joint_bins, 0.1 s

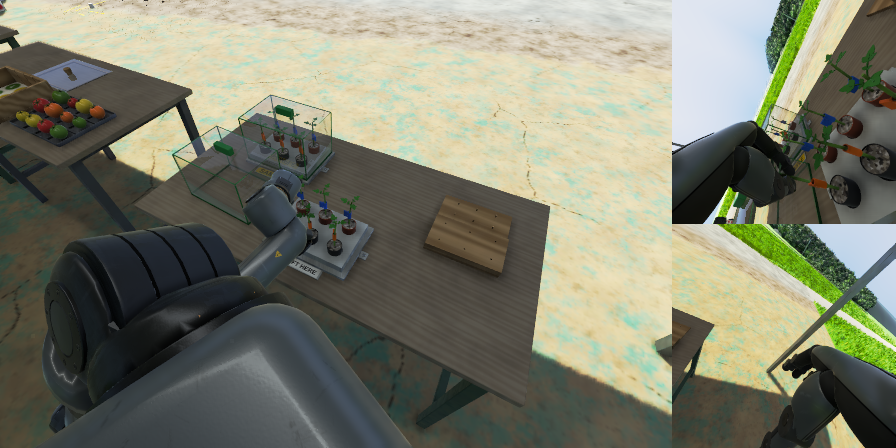R joints 60 93 -18 118 92 -93 44, 513 -303 1390, 0 0 -100, 100 0 0, 96, tips 17 -13 122, 29 106 123, 6 107 125, -18 107 121. L joints -35 15 16 126 -21 -55 22, 325 561 973, -3 53 -85, -85 -46 -26, 0, tips 17 -36 124, 24 -52 125, 6 -44 72, -13 -40 65. Torso joints 766. Base. Head 52 50. Camera 98 60 1516, 40 50 -77, 78 -62 0

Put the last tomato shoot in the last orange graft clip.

128 128 128 128 128 128 128 255 128 128 128 128 128 128 128 128 128 128 128 128 128 127 129 127 129 131 129 0 128 128 128 128 128 128 128 128 128 128 128 128 128 128 128 128 128 128
